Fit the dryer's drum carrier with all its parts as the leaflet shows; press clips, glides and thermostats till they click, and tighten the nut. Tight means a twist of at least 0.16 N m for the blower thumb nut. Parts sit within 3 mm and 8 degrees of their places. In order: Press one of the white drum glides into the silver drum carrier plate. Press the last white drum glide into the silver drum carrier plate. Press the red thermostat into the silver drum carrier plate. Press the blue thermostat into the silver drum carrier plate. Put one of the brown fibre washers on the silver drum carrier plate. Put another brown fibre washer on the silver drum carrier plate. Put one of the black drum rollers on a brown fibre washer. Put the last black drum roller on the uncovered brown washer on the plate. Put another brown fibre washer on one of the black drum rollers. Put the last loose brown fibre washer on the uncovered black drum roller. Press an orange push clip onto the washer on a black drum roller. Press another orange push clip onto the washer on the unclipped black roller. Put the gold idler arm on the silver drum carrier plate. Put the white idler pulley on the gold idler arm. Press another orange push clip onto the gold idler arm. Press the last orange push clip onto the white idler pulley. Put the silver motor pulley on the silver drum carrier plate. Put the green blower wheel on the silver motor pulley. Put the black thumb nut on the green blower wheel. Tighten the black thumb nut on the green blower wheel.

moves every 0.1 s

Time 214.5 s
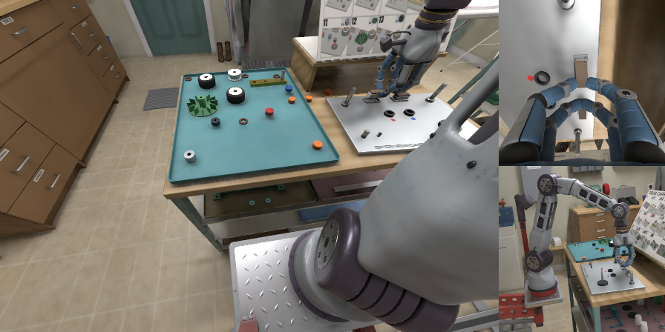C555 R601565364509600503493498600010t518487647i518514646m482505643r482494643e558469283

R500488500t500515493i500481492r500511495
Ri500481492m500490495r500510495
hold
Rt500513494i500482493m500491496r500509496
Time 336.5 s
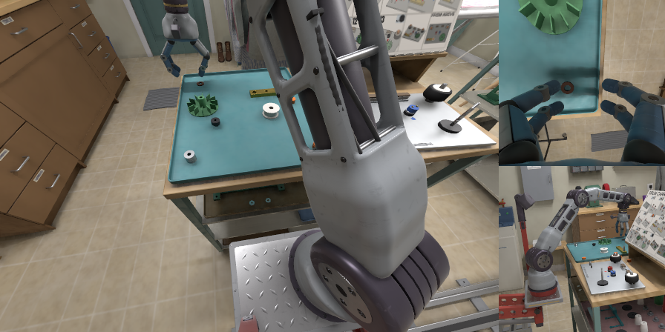C555 R450566391495600493401494485055t518464637i518535636m482535637r482465636e504494317

R515504517507500495500t500508494i500490494m500490494r500510494
R508510509504500497500i500496498m500496498r500504498
R503508503t500503499i500497499m500497499r500503499
Rt500503500i500497500m500497500r500503500
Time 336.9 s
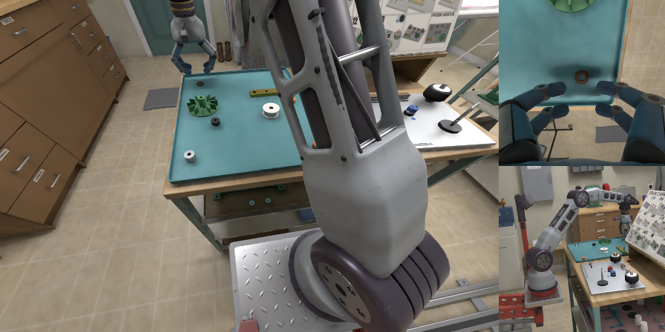C555 R454569396500600500401500485039t518472631i518527631m482527631r482473631e504494317

Rt500496504i500495499m500495499r500505499
Rt500502500i500498500m500498500r500502500
hold
R499506500
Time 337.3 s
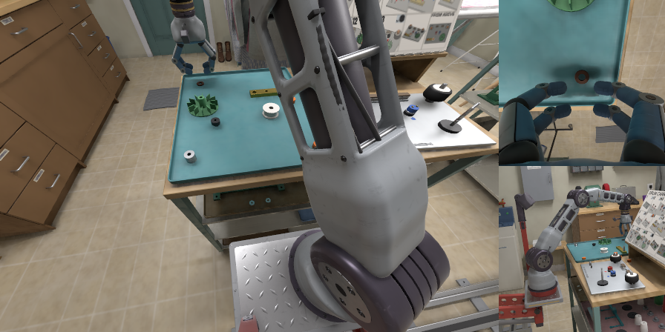C555 R454569397500600500401500485034t518474631i518524630m482524630r482476630e504494317

R499517500t500502499
R499524500
R500522499
R500515500
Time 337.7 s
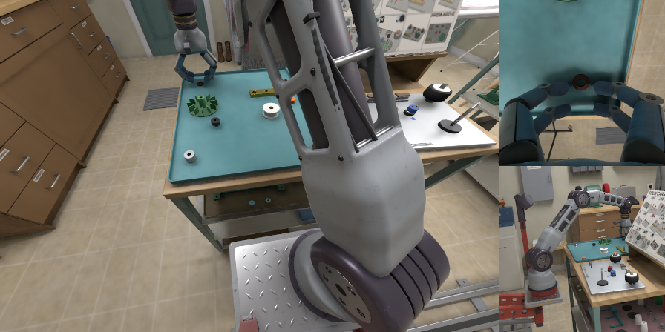C555 R454576396500600500401500485033t518476631i518524630m482524630r482476630e503495318

R500508500
hold
hold
R500500500t500503500i500497500m500497500r500503500
Rt500505500i500495500m500495500r500505500
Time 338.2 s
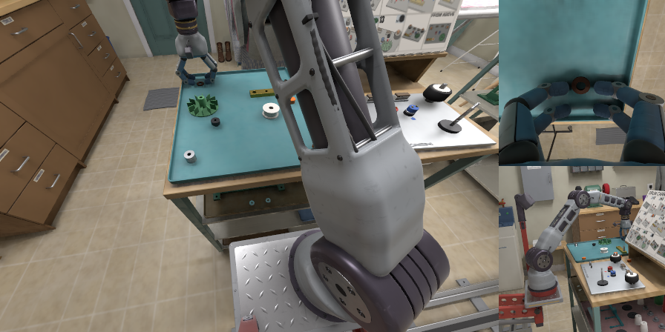C555 R454578397500600500401500485032t518476630i518524630m482524630r482476630e503496318

hold
Rt500503500i500495500m500495500r500505500
Rt500502500i500496500m500496500r500504500
Rt500502500
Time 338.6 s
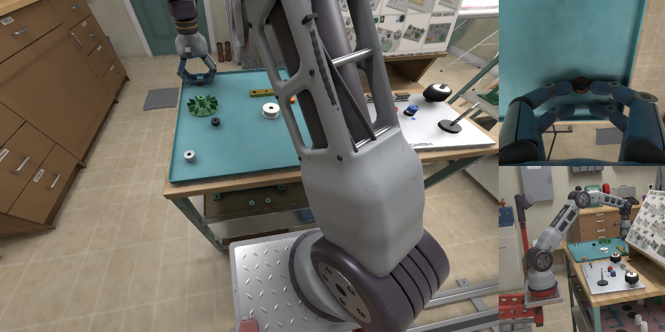C555 R454578397500600500401500485022t518481631i518519630m482518630r482482630e503496318

Rt500500499i500496499m500497499r500503499
R500500500t500501498i500495497m500497498r500503498
Rt500503498i500493497m500495498r500505498
R500499500i500495498
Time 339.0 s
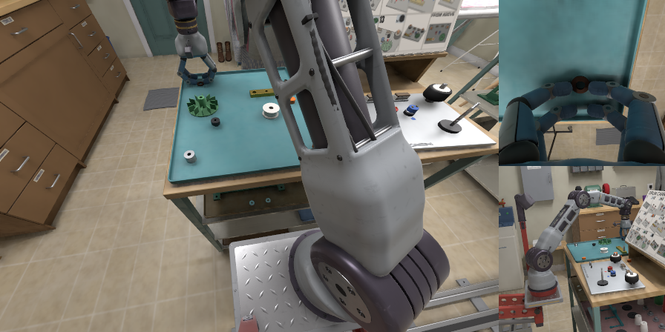C555 R454578397500600500401500485020t518480630i518517630m482514629r482486629e503496318

R500494500t500505499i500494499m500496499r500504499
R502489499t500506498i500493498m500496499r500504499
R512488495t500507498i500492497
R525491491t500505498i500493497m500499500r500501500
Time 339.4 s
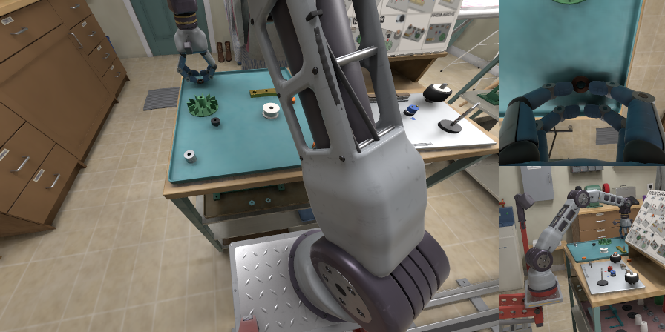C555 R456574396500600500401500485020t518481631i518517631m482510628r482490628e504494317

R538490486t500504498i500494497m500502501r500498501
R546489482t500503499i500495498m500503502r500497502
R550487480
R551489480
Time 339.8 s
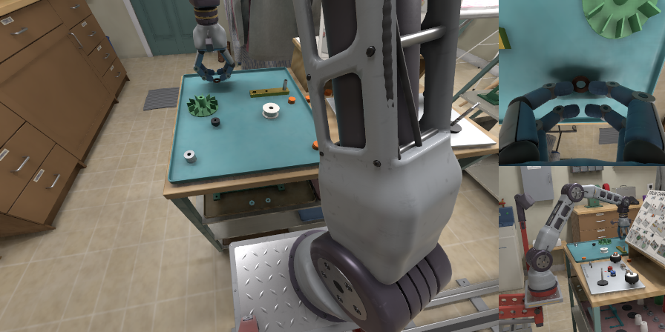C555 R473570389499600500401500485020t518482631i518517631m482512629r482488629e515483308

R551489481500501499500
R551489481t500502498i500496498m500501500r500499500
R551489480t500502499
R552490480499501500500i500497499m500502501r500498501
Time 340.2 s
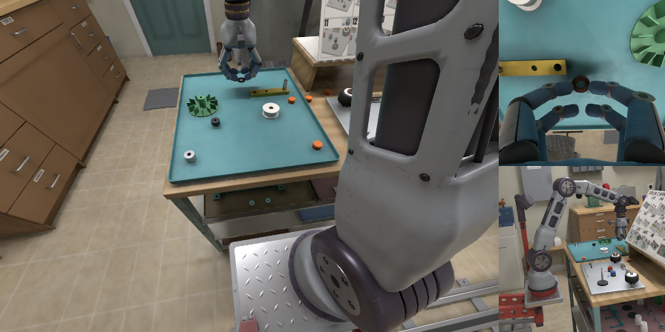C555 R494566381500600501401500486020t518481631i518517631m482512629r482487629e526474297

R551490480
R551491481t500501499
R551492480
R552493480
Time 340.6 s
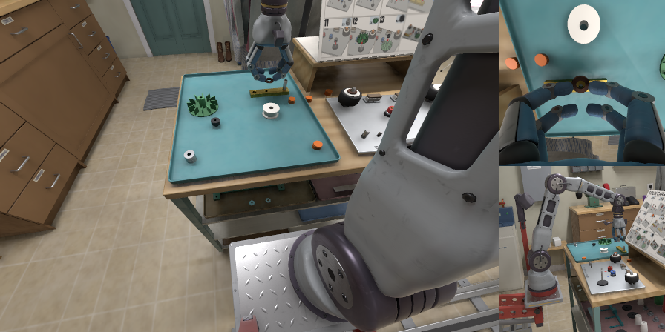C555 R515562373499600500401499487020t518481631i518517631m482514630r482486630e535469286

R552492480500501499500i500498499
R552493481r500499500
R552493482m500501500
R552494484499501500500
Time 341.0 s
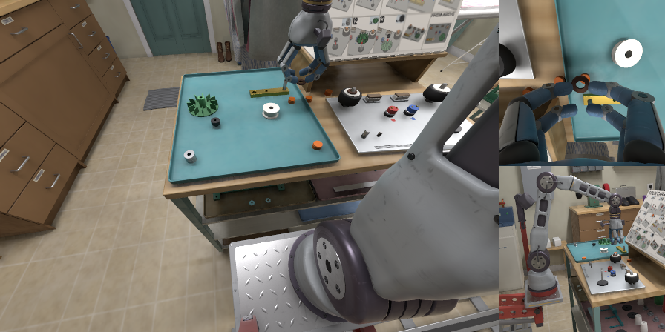C555 R533560366500600501401500488020t518481631i518517631m482514630r482486630e542466276

R553494488
R555495493
R555495497
R555496501500501499500
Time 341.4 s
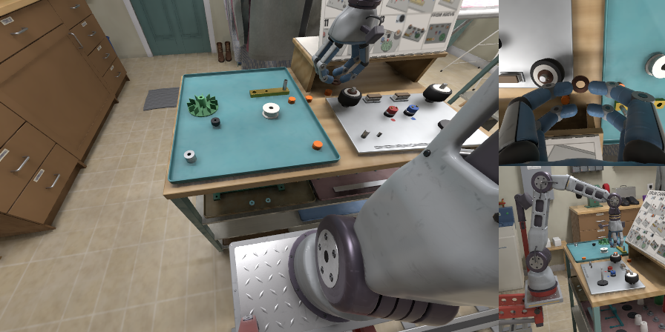C555 R558557362499600500401499488020t518481631i518517631m482515630r482485630e546465273

R555497505
R556498507
R555498508
R555498509500501499500
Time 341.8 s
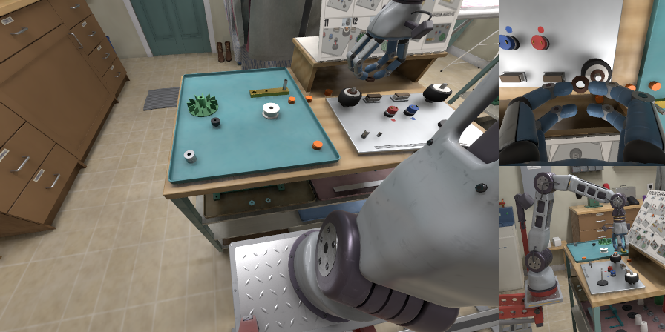C555 R581556364499600500401499489020t518481631i518517631m482515630r482485630e552467279

R555499509
R555500508i500497499
R555501508m500499500
R555502508500501499500r500501500
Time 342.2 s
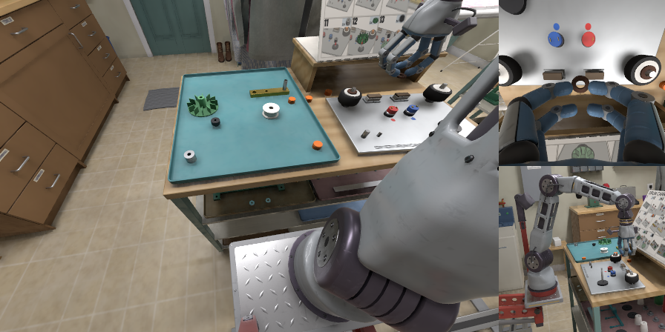C555 R603556368500600500400500490020t518481631i518517631m482515630r482485630e561470287

R555502508
R555501508
R553502508
R549502507501501500500
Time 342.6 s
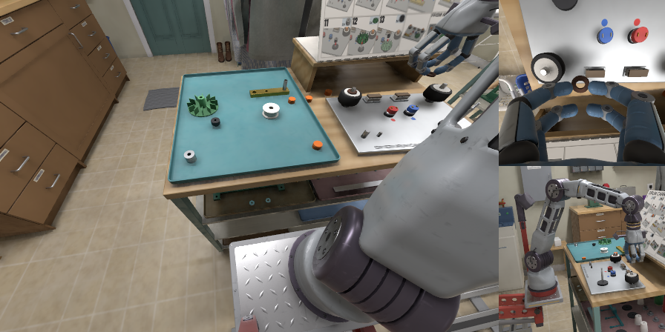C555 R625556371500600500400500491020t518481631i518516631m482514630r482486630e573477295

R539501505i500498499m500501500r500499500
R527500504
R514501502
hold
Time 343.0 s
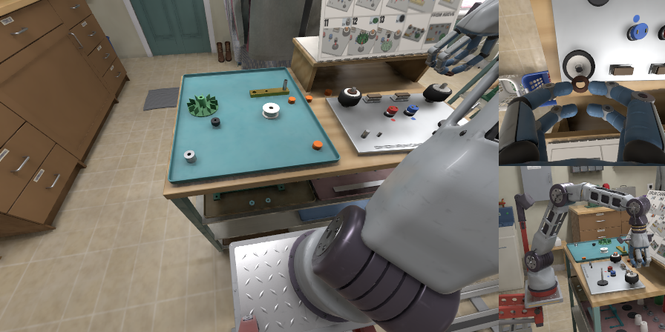C555 R637557372499600500400499492020t518481631i518517631m482515630r482485630e580481299

hold
Ri500497499m500499500r500501500
hold
R500502497
R500507492
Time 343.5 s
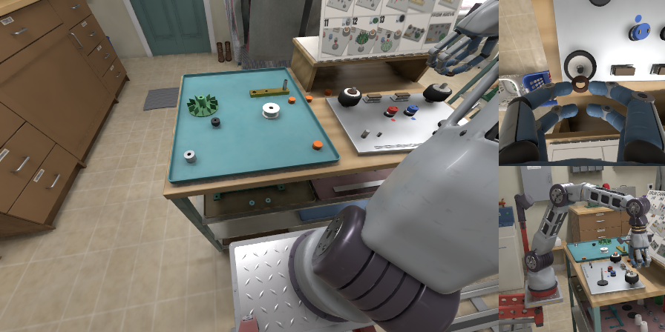C555 R638557372500600500400500492020t518481631i518516631m482514630r482486630e580481299

R501510490
R501511492
R500509496i500498499m500501500
R500509499r500499500
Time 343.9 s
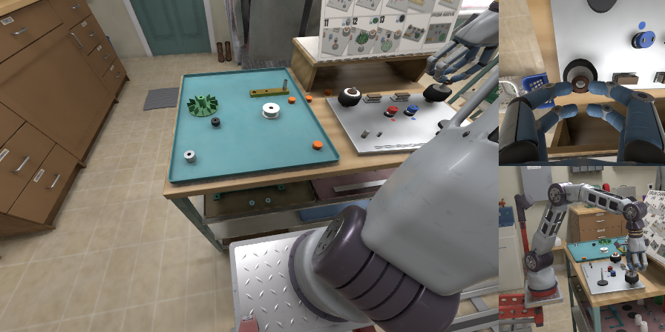C555 R638561369500600500400500492020t518481631i518516631m482514630r482486630e580480297

R500508500
R500509500
R500507500
Rt500503499i500497498m500498499r500501499
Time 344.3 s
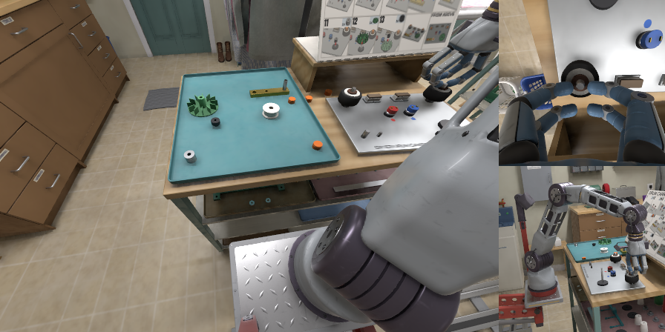C555 R638564369500600500400500492018t518482630i518516631m482515630r482485630e580481298

Ri500497499
Ri500498499m500499500r500501500
hold
R500500500t500499501
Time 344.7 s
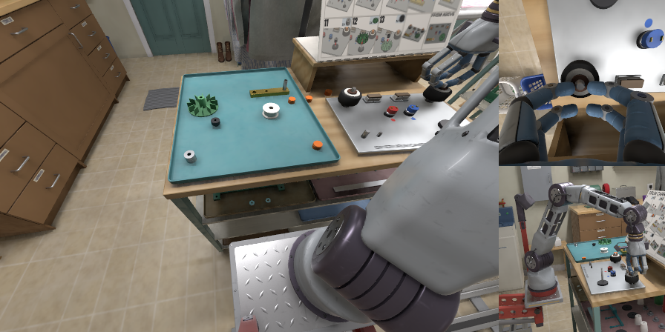C555 R638565369500600500400500492016t518484630i518515630m482514630r482486630e580481298

Rt500498501i500501500m500503501r500498501
R500499500t500494501i500506500m500507500r500493500
Rt500492501i500509500m500510500r500490500
Rt500493501
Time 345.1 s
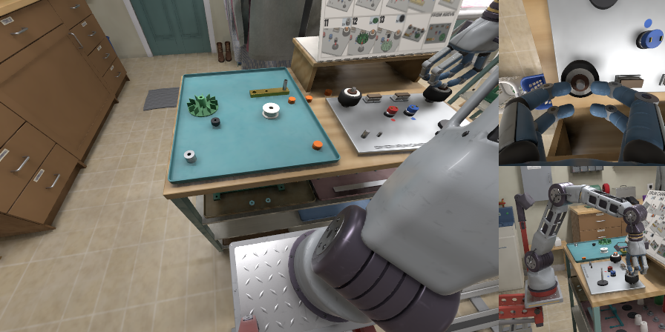C555 R638564369500600500400500492028t518477631i518521630m482521630r482479630e580480298

hold
Rt500499500
hold
R500499500
R500493500m500501500
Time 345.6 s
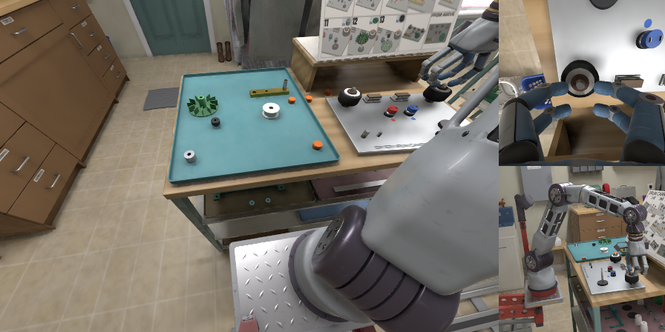C555 R638564369500600500400500492033t518475631i518524630m482524630r482476630e580480298

R500486500
R500482500
R500484500
R500489500
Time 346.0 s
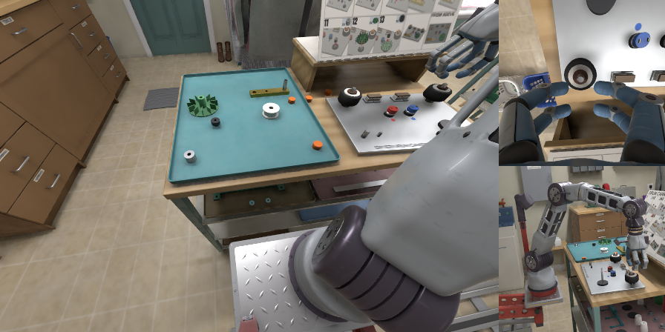C555 R638558369500600501400500492033t518475631i518524630m482525630r482476630e579480297

R500496500499500500500
hold
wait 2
Rt500498502i500502502m500502502r500498502
Rt500488511i500513511m500512511r500487511
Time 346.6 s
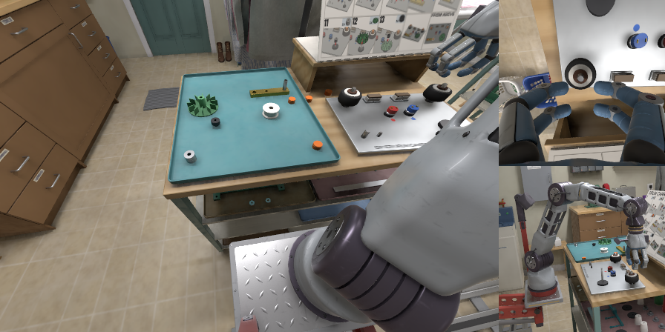C555 R638557369500600500400500492034t518475631i518524631m482525631r482476631e579480297

Rt500476515i500531517m500530517r500469517
Rt500461513i500538514m500537514r500462514
Rt500463505i500532506m500532506r500468506
Ri500521499m500522499r500479499
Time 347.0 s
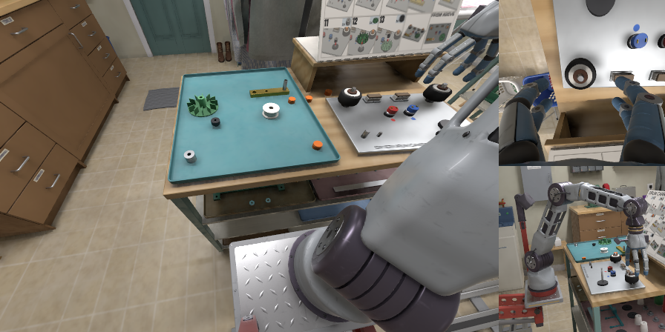C555 R638557369500600500400500492112t518436648i518563648m482563648r482437648e579480297

Rm500511499r500489499
Ri500505499m500505499
hold
hold
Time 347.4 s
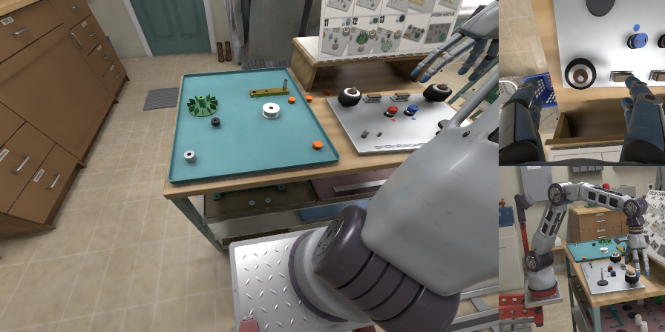C555 R638557369500600500400500492126t518426646i518574646m482574647r482426647e579480297

R497488498502500499500t500507500i500495500m500497500r500504500
R492475495504500498500t500510500i500492500m500493500r500507500
R481468486507500499500t500512500i500490500m500490500r500510500
R470471479510500500500t500510500i500490500m500490500r500510500
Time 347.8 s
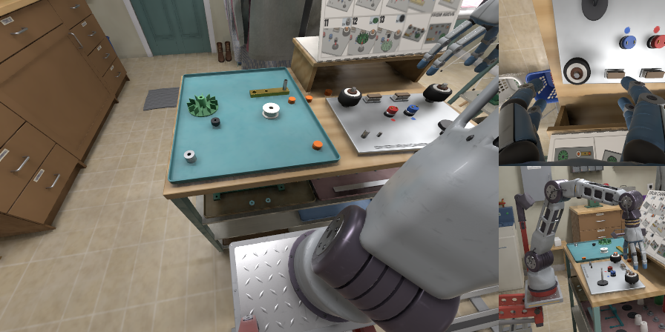C555 R634550367501600505400502492114t518436647i518566647m482567647r482433647e574476291

R462474472513500500500t500507500i500489500m500490500r500510500
R458479470514501500500t500505500i500489500m500490500r500510500
R456485469516502500500t500504500i500489500m500489500r500510500
R454489471517503499500t500505500i500489500m500489500r500510500
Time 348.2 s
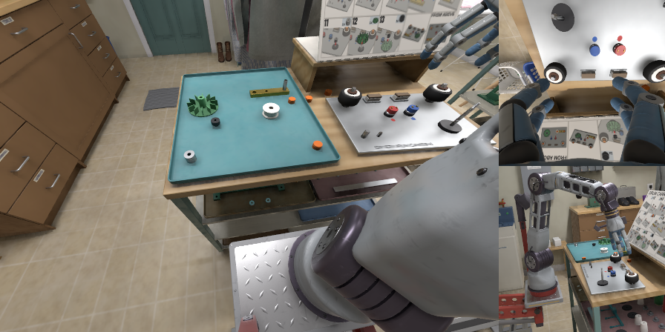C555 R618541356502597525400504494092t518444647i518553647m482554647r482446647e557465269

R451496480516501500500t500506500i500489500m500489500r500510500
R449504492515499501500t500507500i500489500m500489500r500510500
R451511508514498501500t500508500i500488500m500488500r500511500
R453515518514497501500t500508500i500488500m500488500r500511500
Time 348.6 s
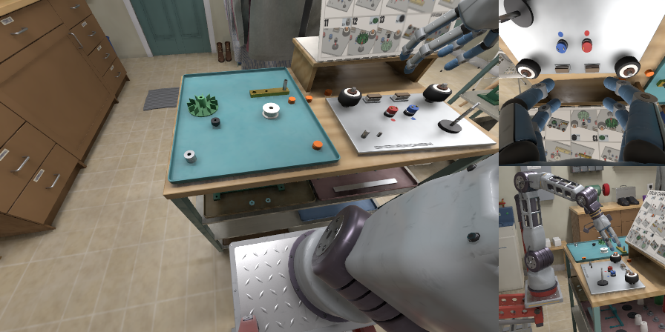C555 R598541352503589545400505495071t518453647i518539647m482541647r482458647e541463251

R456519525511496502500t500508500i500488500m500488500r500511500
R458522527509496503500t500508500i500489500m500488500r500511500
R460526528507496503500t500509500i500495500m500495500r500511500
R461528526506496503500t500510500i500496500m500495500r500506500
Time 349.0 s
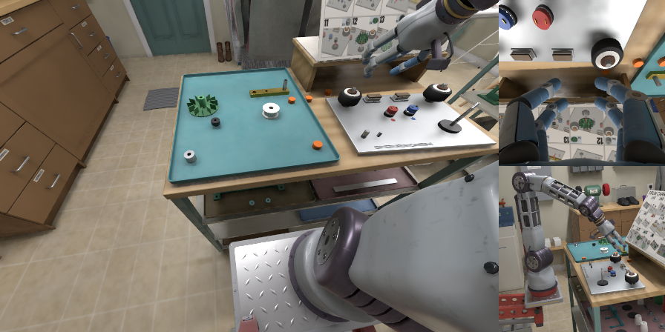C555 R581550363498582557401504491048t518463647i518527647m482528647r482471647e541463250

R463529525503496503500t500511500m500497500r500505500
R467528523501496502500t500503500i500495499m500494499r500506499
R474523519500497502500t500512497i500480494m500480494r500520494
R482516512500498501500t500502500i500499500m500499500r500500499
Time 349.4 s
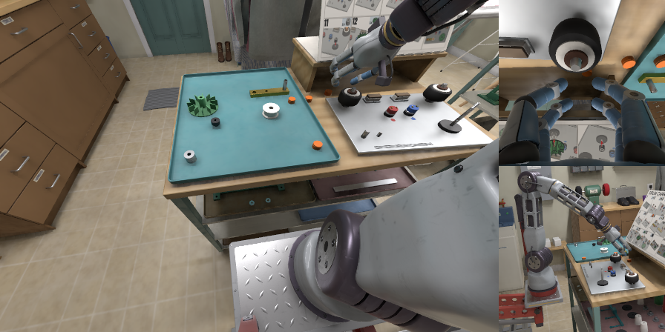C555 R567561372493581559401501486031t518473646i518520645m482520646r482480646e545464258

R490509506500498501500t500505499i500497499m500497499r500503499
Rt500498501i500510502m500510502r500490502
Ri500506501m500506501
hold
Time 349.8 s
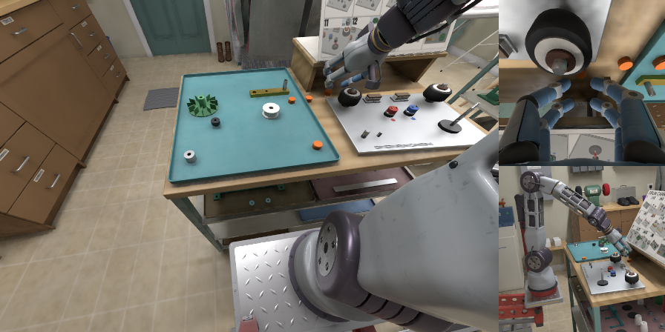C555 R565563374491581558401500484030t518476646i518522646m482522646r482478646e545464260

hold
R500505505
R500510509
R500513511
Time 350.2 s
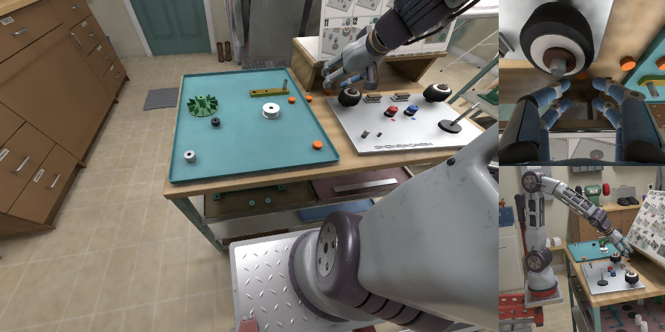C555 R565565375491581558401500484033t518475646i518524646m482524646r482476646e546464263

R500511509
R499511508
R499510507
R499509507500501500500
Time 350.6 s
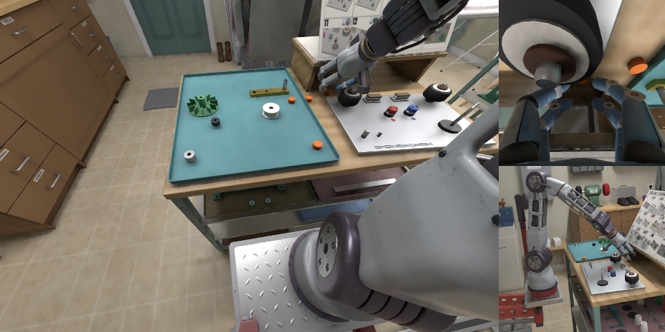C555 R564569379491581558401500484033t518475646i518524646m482524646r482476646e548465269

R499508506
R499505503
hold
R500500500
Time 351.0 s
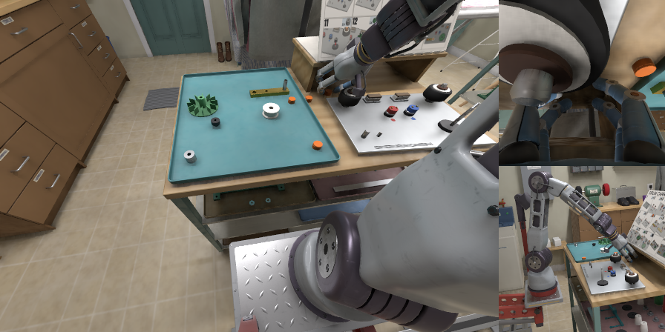C555 R564571380491581558401500485033t518475646i518524646m482524646r482476646e548465271

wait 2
R500501500t500503500i500497500m500497500r500502500
R500501501t500506500i500494500m500494500r500506500
Rt500509500i500491500m500491500r500509500
Rt500504500i500496500m500496500r500504500
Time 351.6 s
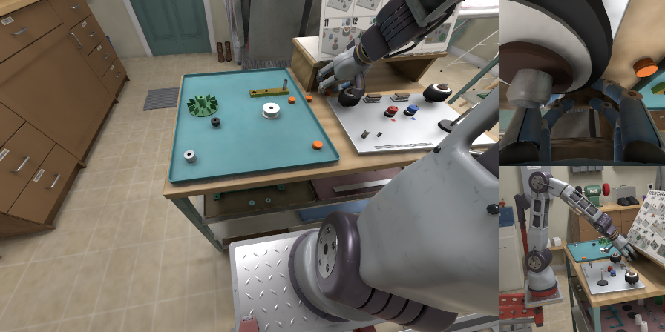C555 R564572381491581558401500485022t518481646i518519646m482519646r482480646e548465271

Rt500504500i500496500m500496500r500504500
R500499499t500501500i500498500m500499500r500501500
R501494495t500505498i500493498m500494498r500506498
R502488491t500508497i500488495m500490496r500510496
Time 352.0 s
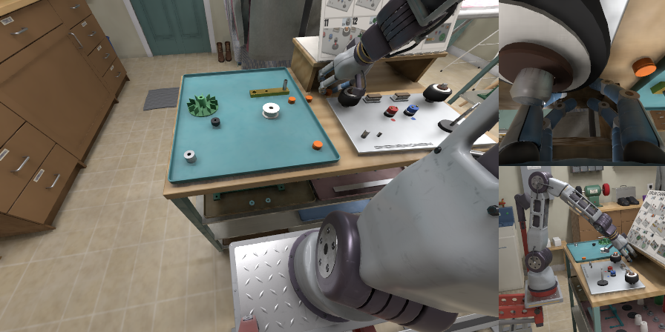C555 R564571380491581558401500485019t518483647i518518647m482515646r482484646e548465270

R507483486t500509497i500486495m500489496r500511496
R514480483501501500500t500509497i500486495m500492497r500508497
R525475484501502500500t500510497
R534470487500503500500
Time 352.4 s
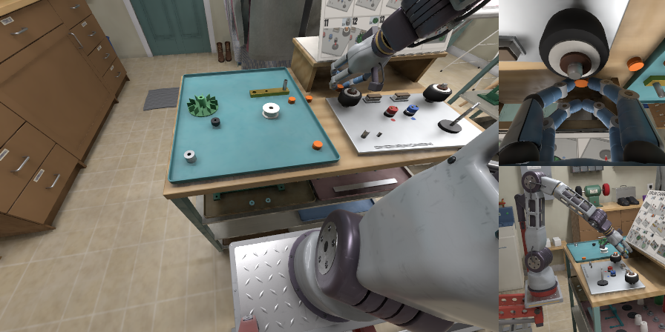C555 R570563374492580560401500486017t518483646i518516646m482506643r482493643e546464261

R540466490
R542468490499502500500
R540483490499503500500
R534499490499504500500
